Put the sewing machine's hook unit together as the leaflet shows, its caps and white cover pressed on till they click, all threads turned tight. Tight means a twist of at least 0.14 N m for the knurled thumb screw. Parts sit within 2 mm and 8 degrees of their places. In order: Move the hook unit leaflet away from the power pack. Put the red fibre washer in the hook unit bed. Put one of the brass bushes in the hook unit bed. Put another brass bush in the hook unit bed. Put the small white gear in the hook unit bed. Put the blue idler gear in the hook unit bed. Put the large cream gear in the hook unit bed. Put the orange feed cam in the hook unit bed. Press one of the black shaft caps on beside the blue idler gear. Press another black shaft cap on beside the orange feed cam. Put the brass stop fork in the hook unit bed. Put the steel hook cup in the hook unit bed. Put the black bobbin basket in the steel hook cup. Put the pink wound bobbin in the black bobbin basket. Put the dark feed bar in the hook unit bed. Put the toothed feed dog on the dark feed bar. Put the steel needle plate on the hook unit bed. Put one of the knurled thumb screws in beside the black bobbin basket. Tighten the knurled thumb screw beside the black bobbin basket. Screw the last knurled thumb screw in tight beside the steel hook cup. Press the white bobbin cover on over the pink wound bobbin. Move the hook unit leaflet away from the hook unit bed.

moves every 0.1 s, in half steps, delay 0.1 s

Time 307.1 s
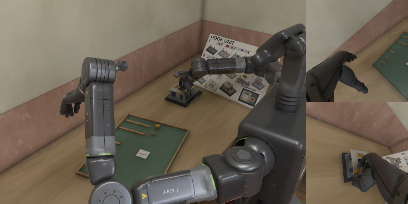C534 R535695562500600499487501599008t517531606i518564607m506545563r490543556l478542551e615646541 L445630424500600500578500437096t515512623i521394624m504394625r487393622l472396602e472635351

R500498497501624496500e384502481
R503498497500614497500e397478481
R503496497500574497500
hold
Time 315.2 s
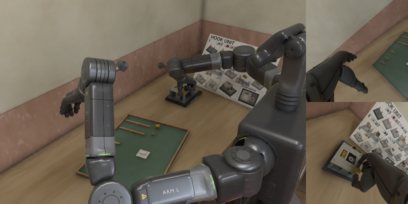C534 R535695561500600500566500575011t517529607i519566608m507544572r490541563l479540557e596635538 L445630424500600500578500437096t515512623i521394624m504394625r487393622l472396602e472635351

R503498503l500500501
R505498504500494500500i499500500
R505498504500456500500r500500501
R504498501500414500500l500500501e570482518
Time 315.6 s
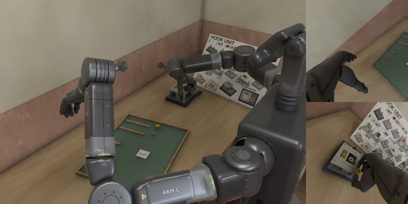C534 R535695562501600499564500577011t517529607i519566608m507544572r491540564l479540558e596635538 L445630424500600500578500437096t515512623i521394624m504394625r487393622l472396602e472635351

R504498501500388500500
R506498499499388502500
R503498500499424502500
R503498500
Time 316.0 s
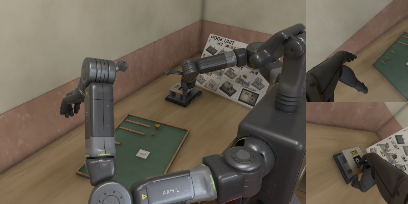C534 R536695562501600499495501600011t517528607i518566608m507544572r491540565l478539558e615633542 L445630424500600500578500437096t515512623i521394624m504394625r487393622l472396602e472635351

hold
hold
hold
Rt501500500i500495500m500500502r500500501l501500501
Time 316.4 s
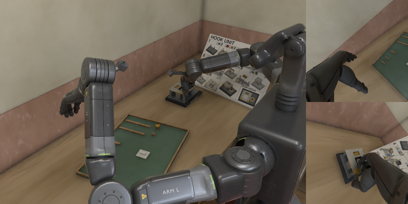C534 R535695562501600499493501600011t517528607i518566608m507544572r491540565l478539558e616633542 L445630424500600500578500437096t515512623i521394624m504394625r487393622l472396602e472635352

hold
Ri500494500
Rt500504499i500496498
Rt501512495i502490494m500500497r499500498l500500498
Rt502519491i503484490r500500497
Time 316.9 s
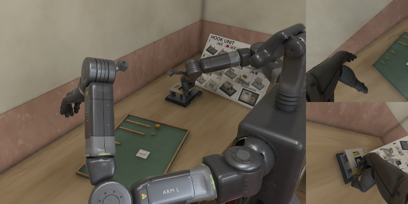C534 R535695562501600499493501600008t517529606i518562608m507544574r490540565l479539559e616633542 L445630424500600500578500437096t515512623i521394624m504394625r487393622l472396602e472635352

R501496498500514500500t503520490i504482489m500500497r500500497l500500497
R500496497500542500500t502521489i502481488m500500497r500500497e460496496
R498498499500568500500m500500497r500500497l501500498
R501498498501580498500m500500497r500500497l501501498
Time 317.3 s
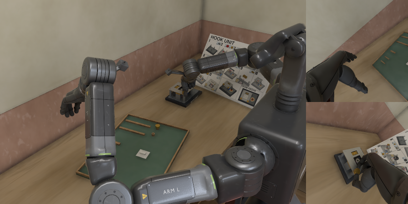C534 R535695562500600499516501599007t514530607i518562608m507544569r490540561l479540556e609633541 L445630424500600500578500437096t515512623i521394624m504394625r487393622l472396602e472635351

R503498500501580498500m500500497r500500497l500501498
R504498498501580498500e431508483
R504498498500566500500t510521488m500500497r500501498l500500498
R504498498500536500500
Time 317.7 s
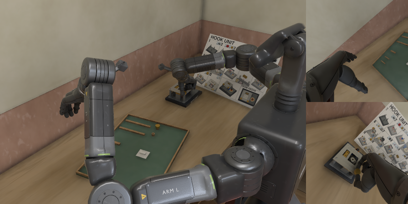C534 R535695562501600500563500578007t511531607i519562608m507544566r490540558l479541553e597635538 L445630424500600500578500437096t515512623i521394624m504394625r487393622l472396602e472635351

Rm500500497r499501498l500501498
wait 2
Rt506511495i501489495
Rt500499500i500499500m500500501r501500501l500499501
Ri500501500
Rt500498500i500502500
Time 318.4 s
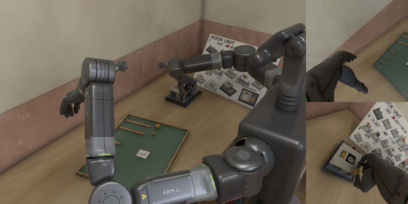C534 R535695562500600500566500575007t511530607i519562609m507544563r490541557l478541552e596635538 L445630424500600500578500437096t515512623i521394624m504394625r487393622l472396602e472635351

Rt501497500i500502500
Ri500502500
hold
Rt501500500i500502500m500500502r499500501l501500501
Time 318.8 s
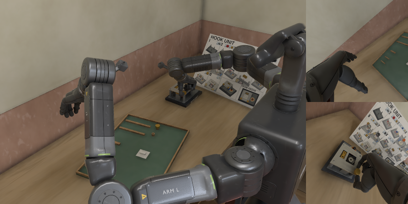C534 R535695562500600500566500575012t511527607i519565609m507544564r491541557l478540552e596635538 L445630424500600500578500437096t515512623i521394624m504394625r487393622l472396602e472635351

Rt503501499i499501499m500499506r500498503l501499502
Rt504501499m500500506r500499506l501498503
Rt504501500m500500506l501498503
Rl500500502
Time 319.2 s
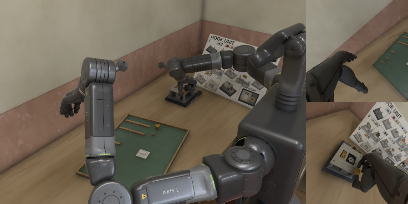C534 R535695562500600500566500575011t515528606i518566608m507543570r491540562l479539555e596635538 L445630424500600500578500437096t515512623i521394624m504394625r487393622l472396602e472635351

Rr499500502l500500502
Rt501500500
Rr500500501
Rl500501501
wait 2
R503478500e500482500
R500458497t500499499i500502500e501462498
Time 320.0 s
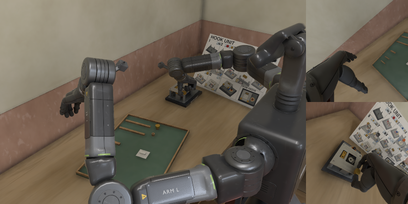C534 R535695562501600500566500575012t517528607i518566608m507543572r490540565l479539558e596634538 L445630424500600500578500437096t515512623i521394624m504394625r487393622l472396602e472635351

R491448485500490500500e495450496
R481456466500474500500t500499500i500501500m500500501e494454495
R466478444500452500500r500500501l500500501e494466495
R454500427500436500500m500500501e495482496
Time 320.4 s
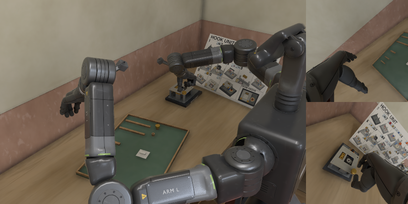C534 R533687558500600500558500582013t517527606i518568608m507543573r490540565l479540558e596625537 L445630424500600500578500437096t515512623i521394624m504394625r487393622l472396602e472635351

R447514416500426500500e493494497
R444514413500424500500e488498496
R445516412499422502500m500500501
R445516412499424502500
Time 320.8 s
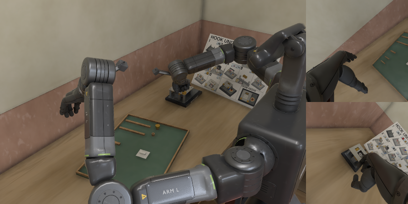C534 R522689542501600500512500599013t517527606i518567608m507543574r490540566l478539559e593625537 L445630424500600500578500437096t515512623i521394624m504394625r487393622l472396602e472635351

R445516412499424502500
R443516412499424502500
R444516413499422502500
R446516415499424502500
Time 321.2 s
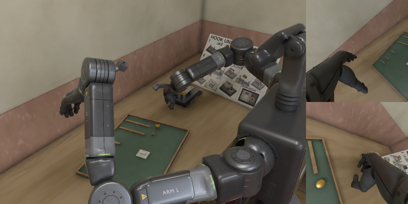C534 R511693525501600500461500592013t517527606i518567608m507543574r490540566l478539559e590627535 L445630424500600500578500437096t515512623i521394624m504394625r487393622l472396602e472635351

R454516424499428502500
R461516437499438502500
R474524459499460502500e487510494
R486528479
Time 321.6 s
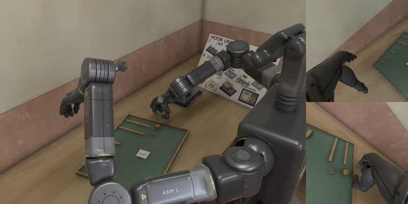C534 R501696511501600500424501565013t517527606i518567608m507543574r490540566l478539559e586629534 L445630424500600500578500437096t515512623i521394624m504394625r487393622l472396602e472635351

R496522492
hold
R503500500
hold
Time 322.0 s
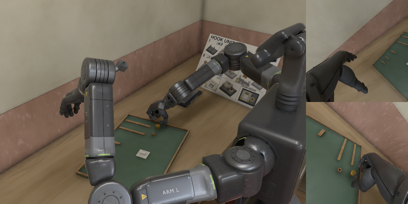C534 R500700509500600500422501563013t517527606i518567608m507543574r490540566l478539559e585630534 L445630424500600500578500437096t515512623i521394624m504394625r487393622l472396602e472635351

hold
R503508503
R503520503
R504526501
R503524500
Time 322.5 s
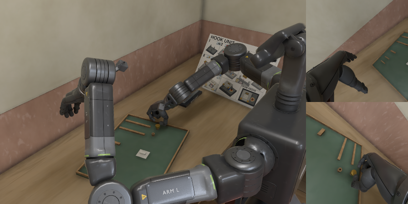C534 R500702509500600500422501563013t517527606i518567608m507543574r490540566l478539559e585632534 L445630424500600500578500437096t515512623i521394624m504394625r487393622l472396602e472635351

R503520500
R502516501
R503510500
R503504500
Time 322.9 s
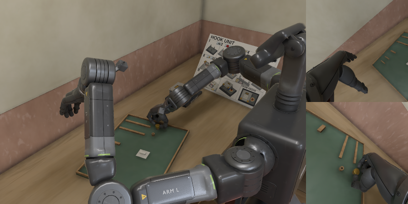C534 R500706509500600500422501563013t517527606i518567608m507543574r490540566l478539559e585634533 L445630424500600500578500437096t515512623i521394624m504394625r487393622l472396602e472635351

hold
Rt501503500i500497500
Rt500505500i500495500
Ri500495500
Rt500501500i501495500
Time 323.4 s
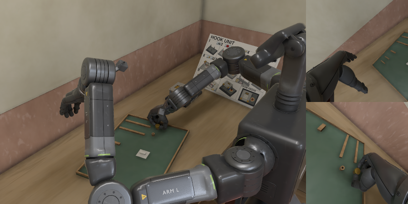C534 R500707509500600500422501563010t517529606i518565608m507543574r490540566l478539559e585635533 L445630424500600500578500437096t515512623i521394624m504394625r487393622l472396602e472635351

Rt500499499i500498499
Rt501502498i501497498m500500498r500501498l500500499
Rt501506497i501495497m500500497r500500497l501500497
Rm500500497
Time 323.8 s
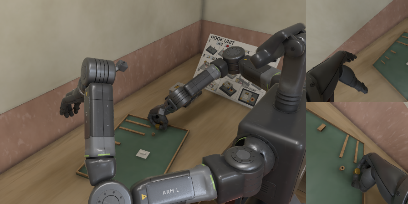C534 R500707509500600500422501563008t518530606i518563608m507543573r490540565l478540559e585635533 L445630424500600500578500437096t515512623i521394624m504394625r487393622l472396602e472635351

Rt500506498i501494497m500500497r500500497l501501497
Rm500500497r500500497
Rm500500497r500500497l500500498
Rm500500497r500500497l500500498
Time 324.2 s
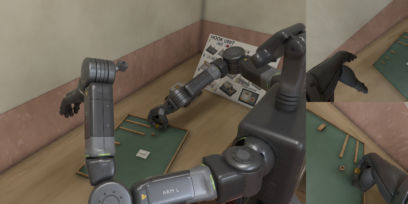C534 R500707509500600500422501563007t518530606i518563608m507544569r491540561l479540555e585635533 L445630424500600500578500437096t515512623i521394624m504394625r487393622l472396602e472635351

hold
Rm500500497r500501498l500501498
R503488500
R503468500m500500497r499501498l500501498
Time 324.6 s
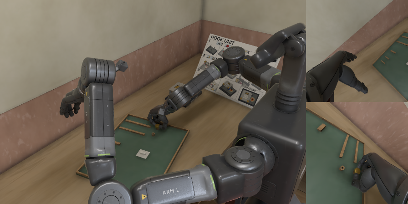C534 R500707509500600500422501563007t518531606i518563608m507544565r491541558l479541552e585635533 L445630424500600500578500437096t515512623i521394624m504394625r487393622l472396602e472635351

R505444504e507468503
R511424512e518456507
R516428521502494501500m500501499r500502499e536456513
R522448530502482501500
